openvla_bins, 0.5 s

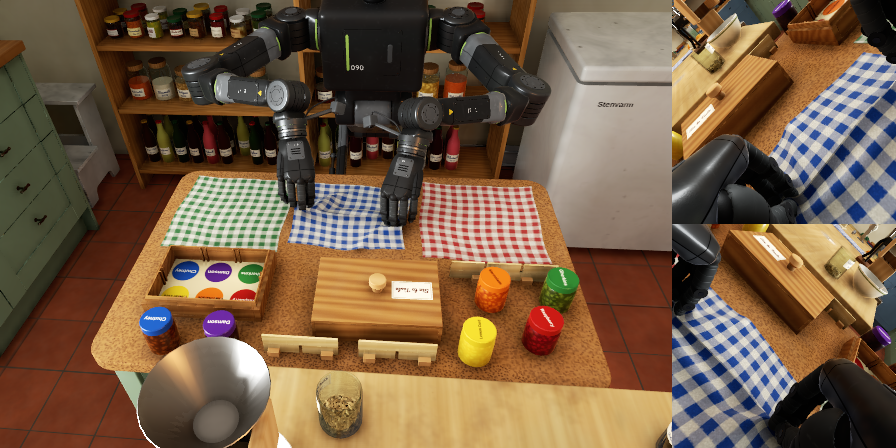R -64 -51 1114, 3 76 65, 14 64 -75, 0, tips 13 51 120, 21 54 125, 4 57 124, -13 52 122, -28 53 109. L 120 -15 1098, 1 78 62, 38 -58 72, 0, tips 16 -47 122, 22 -58 126, 3 -54 124, -12 -51 122, -27 -53 109. Base. Camera 1590, -3 -75 -66

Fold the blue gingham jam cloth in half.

128 127 127 127 128 127 0 128 128 128 128 128 128 128 128 128 128 128 128 128 128 128 128 122 123 130 128 127 0 128 128 128 128 128 128 128 128 128 128 128 128 128 129 128 128 128 128
